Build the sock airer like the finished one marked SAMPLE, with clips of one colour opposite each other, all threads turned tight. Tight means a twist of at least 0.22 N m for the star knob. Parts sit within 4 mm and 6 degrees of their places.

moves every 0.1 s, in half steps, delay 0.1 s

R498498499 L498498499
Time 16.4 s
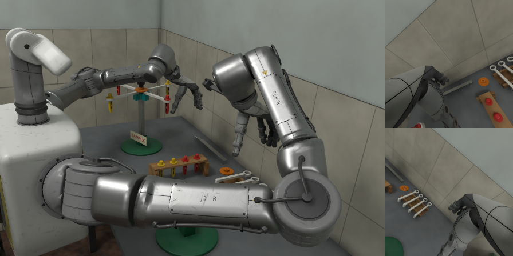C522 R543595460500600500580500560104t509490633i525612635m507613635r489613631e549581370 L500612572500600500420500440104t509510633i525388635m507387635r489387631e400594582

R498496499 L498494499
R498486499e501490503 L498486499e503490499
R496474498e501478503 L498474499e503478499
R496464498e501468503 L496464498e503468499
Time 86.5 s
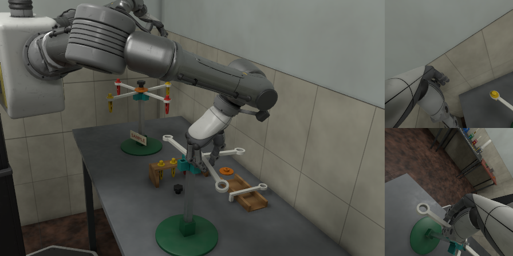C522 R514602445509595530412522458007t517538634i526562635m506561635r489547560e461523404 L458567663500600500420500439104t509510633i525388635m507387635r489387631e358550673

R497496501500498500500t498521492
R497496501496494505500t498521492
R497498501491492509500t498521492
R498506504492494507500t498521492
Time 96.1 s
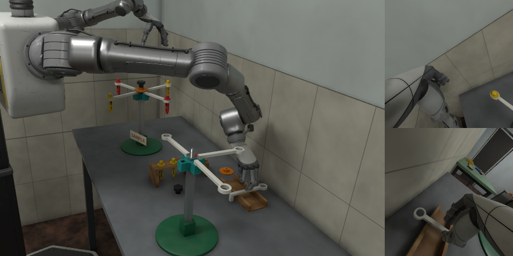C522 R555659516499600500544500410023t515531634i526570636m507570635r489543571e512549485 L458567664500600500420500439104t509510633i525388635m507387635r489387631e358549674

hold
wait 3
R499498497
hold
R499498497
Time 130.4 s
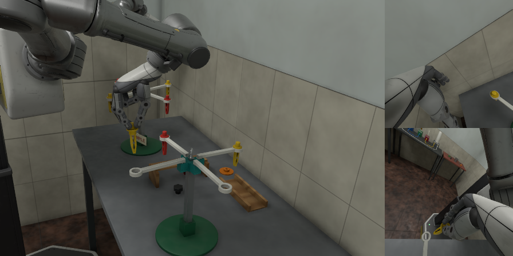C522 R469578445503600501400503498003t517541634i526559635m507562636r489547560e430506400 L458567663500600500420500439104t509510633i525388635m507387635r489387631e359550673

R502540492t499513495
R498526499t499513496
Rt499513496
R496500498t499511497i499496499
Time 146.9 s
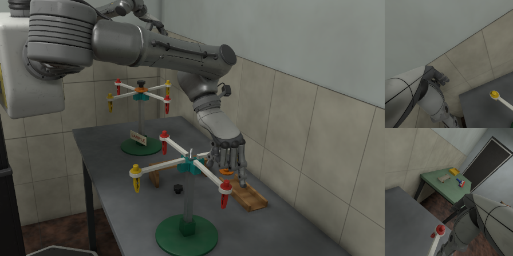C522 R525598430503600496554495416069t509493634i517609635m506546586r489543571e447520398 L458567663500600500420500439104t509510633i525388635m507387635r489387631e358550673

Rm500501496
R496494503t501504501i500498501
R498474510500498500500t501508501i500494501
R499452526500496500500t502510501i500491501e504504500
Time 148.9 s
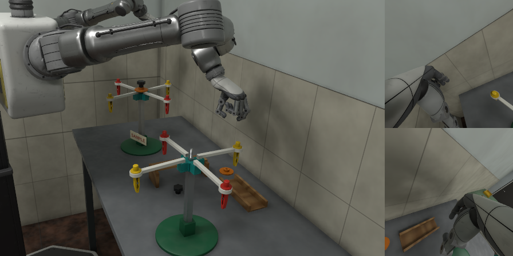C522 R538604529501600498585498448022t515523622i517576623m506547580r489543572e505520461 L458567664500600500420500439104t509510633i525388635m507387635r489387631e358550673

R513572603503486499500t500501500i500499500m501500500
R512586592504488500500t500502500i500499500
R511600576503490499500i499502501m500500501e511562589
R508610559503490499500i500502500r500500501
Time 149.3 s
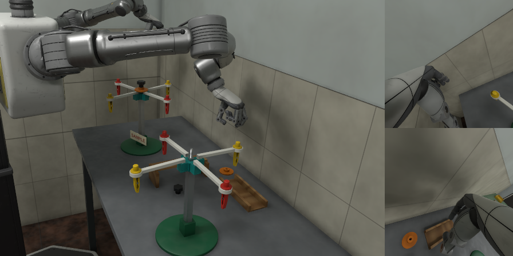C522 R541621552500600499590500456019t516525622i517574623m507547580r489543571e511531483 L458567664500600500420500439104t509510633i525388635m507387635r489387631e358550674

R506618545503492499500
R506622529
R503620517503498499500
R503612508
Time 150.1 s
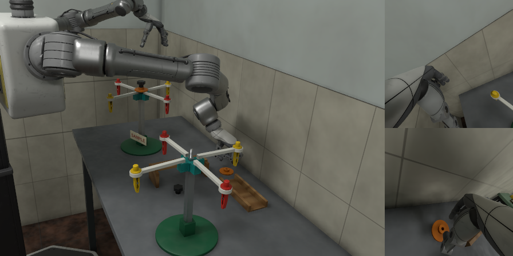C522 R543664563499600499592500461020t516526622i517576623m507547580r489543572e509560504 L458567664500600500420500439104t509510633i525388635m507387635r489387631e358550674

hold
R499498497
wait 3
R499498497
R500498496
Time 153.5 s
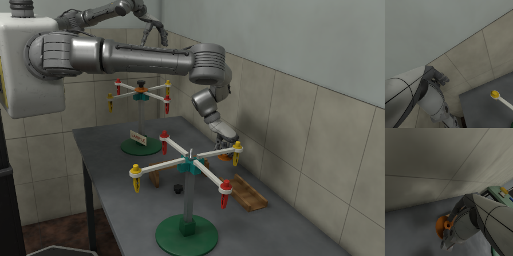C522 R539649550499600502585502448010t516531622i519566624m507547574r489543566e511550493 L458567664500600500420500439104t509510633i525388635m507387635r489387631e358550674

R461424395503536508500
R461426395503536508500m500501497r500501498
R461424395502536505500
R461424395502536505500r500501499
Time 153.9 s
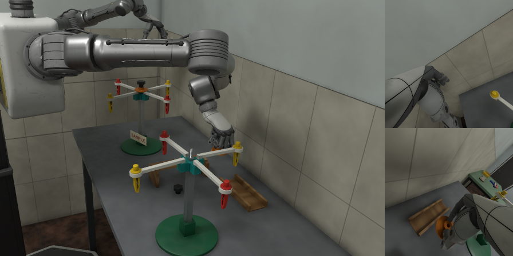C522 R529630525496600506566507426010t516531622i519566624m507548570r489545563e509536467 L458567664500600500420500439104t509510633i525388635m507387635r489387631e358550674

R459424395504536506500
R459424395504536506500
R459424395504536506500
R458424396504536506500
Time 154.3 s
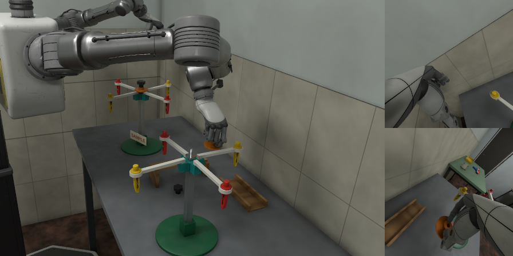C522 R522616506495599511547512413010t516531622i519566624m507548570r489545562e503528449 L458567664500600500420500439104t509510633i525388635m507387635r489387631e358550673

R458424396505536504500
R459424395505536504500
R458424396505536504500
R459430399504534502500
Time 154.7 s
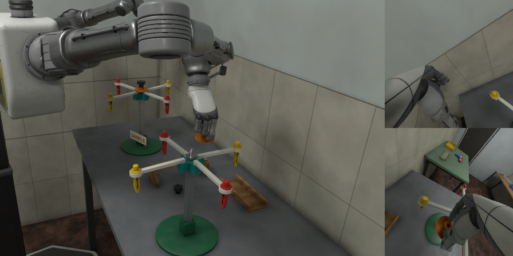C522 R513600484497599517522517404010t516531622i519566624m507548570r489545562e486521426 L458567663500600500420500439104t509510633i525388635m507387635r489387631e358550673

R461440404504532502500
R467468420504528502500
R475500440504522502500
R487528467501512503500
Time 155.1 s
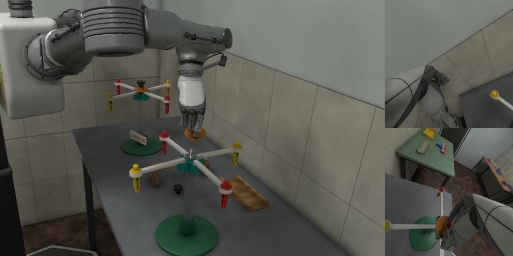C522 R506590465501598521501521402010t516531622i519566624m507548570r489545562e466517409 L458567663500600500420500439104t509510633i525388635m507387635r489387631e358550673

R495538487
R497526496498502499500
hold
hold
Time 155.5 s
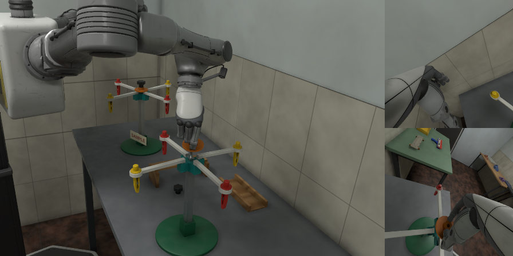C522 R505597462501598521497521402010t516531622i519566624m507548570r489545562e463517407 L459567664500600500420500439104t509510633i525388635m507387635r489387631e359550673

R496498500
hold
hold
hold
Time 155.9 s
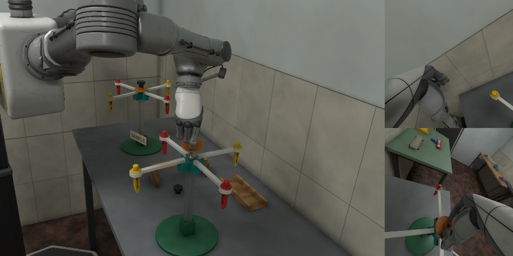C522 R505597462501598521497521402010t516531622i519566624m507548570r489545562e463517407 L458567663500600500420500439104t509510633i525388635m507387635r489387631e358550673

hold
hold
R495498502
hold
hold
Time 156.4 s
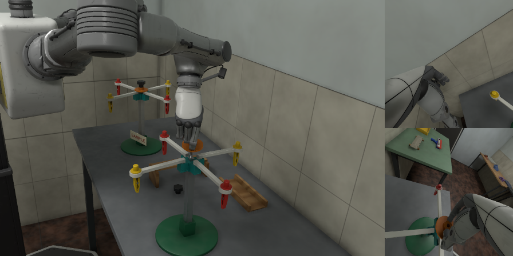C522 R505597462501598521497521402010t516531622i519566624m507548570r489545562e464517407 L458567663500600500420500439104t509510633i525388635m507387635r489387631e358550673

hold
R496502498502500501500
R494508499
R494510499
R495508502
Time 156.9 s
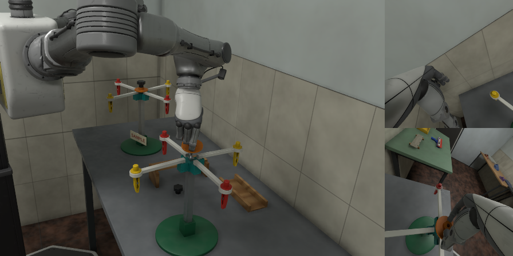C522 R504598462501598521497521402010t516531622i519566624m507548570r489545562e463517407 L458567663500600500420500439104t509510633i525388635m507387635r489387631e358550673

R497504505
R498500508496500500500
R498500508485500499500
R497502507476500500500
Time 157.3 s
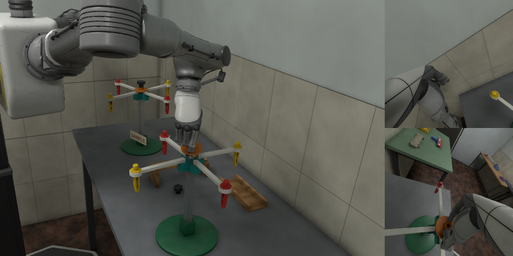C522 R504599463500598520497520402010t516531622i519566624m507548570r489545562e465518408 L458567663500600500420500439104t509510633i525388635m507387635r489387631e359550673

R497504505475500502500
R499504502478500501500
R496502498487500500500
hold
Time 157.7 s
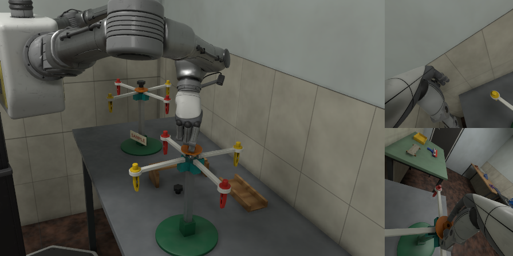C522 R504601464500600503497503400010t516531622i519566624m507548570r489545562e475519415 L459567664500600500420500439104t509510633i525388635m507387635r489387631e359550673

hold
hold
hold
hold
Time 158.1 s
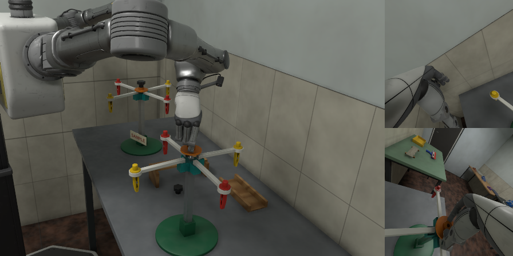C522 R504601463500600501497501400010t516531622i519566624m507548570r489545562e476520416 L458567663500600500420500439104t509510633i525388635m507387635r489387631e358550673

R498506499498502499500
R496514498499504497500
R498516499
R497514501t500504499i500496499
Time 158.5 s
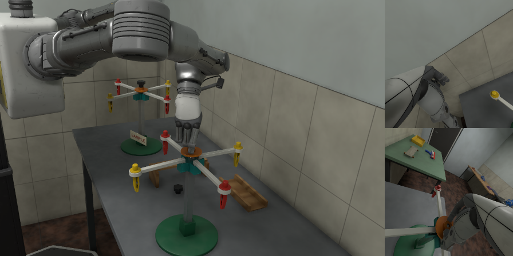C522 R504603463500600501495501400010t516531622i519566624m507548570r489545562e477520416 L458567664500600500420500439104t509510633i525388635m507387635r489387631e358550673

R497508501t500501500i500499500
R497502501t500499500i500501500
hold
Rt500499500
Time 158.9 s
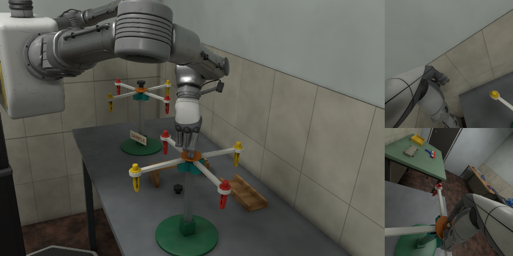C522 R504605463501600501495501400011t516530623i518567624m507548570r489545562e478521417 L458567664500600500420500439104t509510633i525388635m507387635r489387631e358550673

Rt500499500i500501500
Rt500497500i500503500
Rt499494500i499508500m500499503r500499503
Ri499508500m500499506r500499505
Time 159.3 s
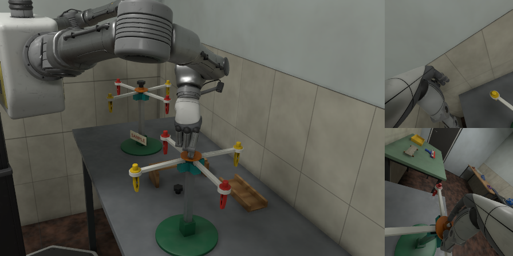C522 R504605463501600501495501400014t516528623i518569624m507548570r489545562e478521417 L458567663500600500420500439104t509510633i525388635m507387635r489387631e358550673

Rt500498500m500500507r500499506
Ri499502499m500500506r500499505
R496496498m500500504r500499504
R496480498t500501500
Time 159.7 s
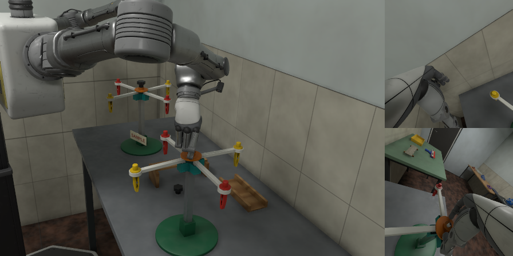C522 R504605463501600501495501400022t515524623i517577624m507547577r489544569e478521417 L458567664500600500420500439104t509510633i525388635m507387635r489387631e358550673

R497464501m500500501
R497460501
R497468501
R498480499
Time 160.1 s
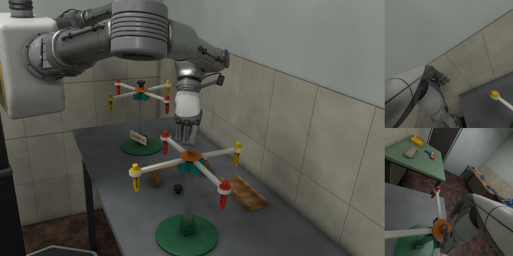C522 R504599463501600501495501400021t515524623i517577623m507547580r489543571e476519415 L458567663500600500420500439104t509510633i525388635m507387635r489387631e358550673

R498490499
hold
hold
hold
Rt499498503i500504505m500500505
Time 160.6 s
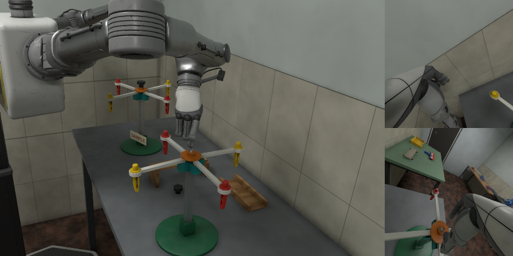C522 R504597463501600501495501400021t515524623i517577623m507547580r489543571e475519415 L458567664500600500420500439104t509510633i525388635m507387635r489387631e358550673

Rt497489509i502516511m499502522
Rt495476511i505527511m498525544
Rt495472507i505524506m500558547
Rt496478501i506516501m501559529
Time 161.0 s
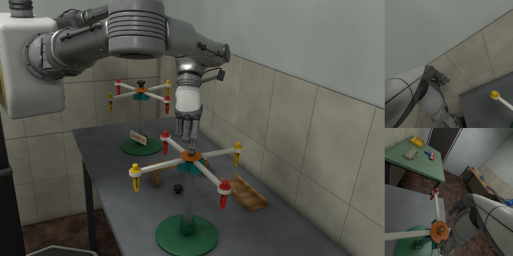C522 R504597463501600501495501400058t511507634i520601636m505560618r489543571e475519415 L458567664500600500420500439104t509510633i525388635m507387635r489387631e358550673

Ri505508499m502536507
Ri503503499m501515500
hold
R497494501t500502500i500498500m500497500
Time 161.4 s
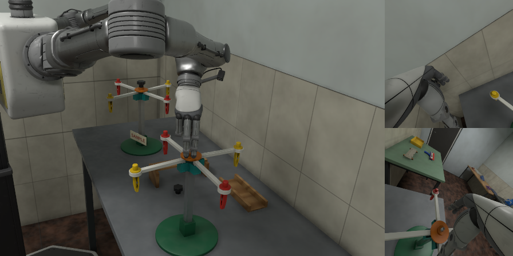C522 R504597463501600501495501400104t509490633i526612635m507611635r489543571e475519415 L458567664500600500420500439104t509510633i525388635m507387635r489387631e358550673

R498472504t501506501i500495501m500491500
R501450507500498500500t501508501i500492501m500489500
R510452520500490500500t502509500i500490500m500489500
R521470536500480500500t502510500i500490500m500489500
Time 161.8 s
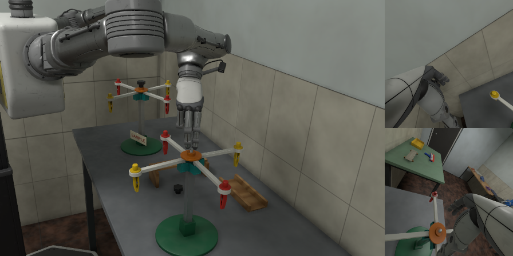C522 R505590464501600501496501400089t510498634i525604636m507602636r489543571e474518415 L458567663500600500420500439104t509510633i525388635m507387635r489387631e358550673

R534504556500470500500t502509500i500491500m500489500e549498547
R543532573500462500500t501509500i500491500m500490500
R539548591498452499500t502510500i500490500m500490500
R528560601498444499500t502510500i500490500m500495500
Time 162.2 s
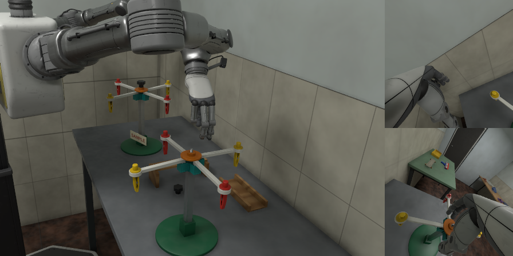C522 R513592478500600500521500402063t512510634i525591636m507588636r489543571e483518423 L458567664500600500420500439104t509510633i525388635m507387635r489387631e358550673

R508564605501438498500t500499500i500500499m500499500
R486566606503436499500t500503499i500498499m500496499r500500499
R461566601503438499500t500500499i500498500m500498500r500500501
R443564593503442499500t501505500i500495500m500498500r500500501e548528586
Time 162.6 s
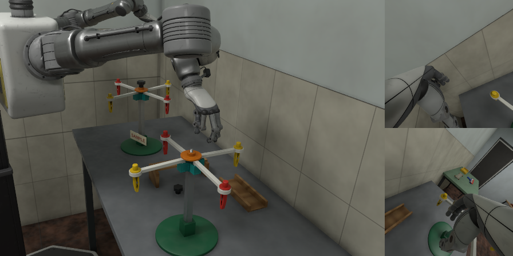C522 R514607500500600500562500421052t513516634i525586635m507582635r489543571e497523440 L458567664500600500420500439104t509510633i525388635m507387635r489387631e358550673

R436554576502450501500t500502500i500499500m500499500e539526582
R435550558500460500500t500507500i500498500m500496499r500501497
R445568543502470501500t500501500m500501500r500500499
R457592531502478501500t500502500m500499500
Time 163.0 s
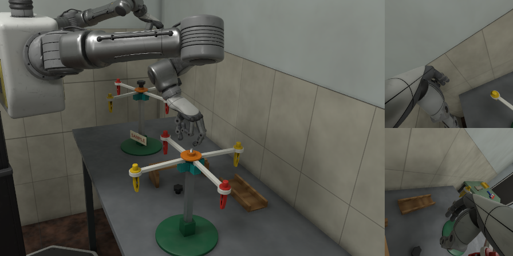C522 R502619516500600499585499447044t514521634i525583635m507579635r489544570e506529458 L458567664500600500420500439104t509510633i525388635m507387635r489387631e358550673

R472612518502486501500t500499500m500502500r500500502
R481620511500490500500m500501500r500500501
R487618505e509584542
R493608501503498499500e502574534
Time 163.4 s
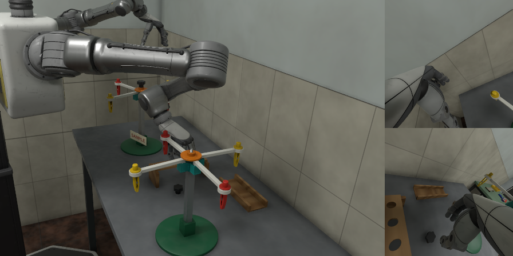C522 R496647520500600499590500456045t514520634i525582635m507581635r489543571e511550473 L458567664500600500420500439104t509510633i525388635m507387635r489387631e358550673

R496582498
R499554497
R498526499
R498508499
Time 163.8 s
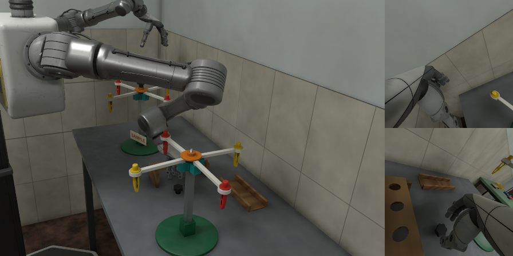C522 R496660520500600500590500457045t514520634i525582635m507582635r489543571e511558476 L458567664500600500420500439104t509510633i525388635m507387635r489387631e358550674

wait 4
R499498497
hold
R499500497
hold
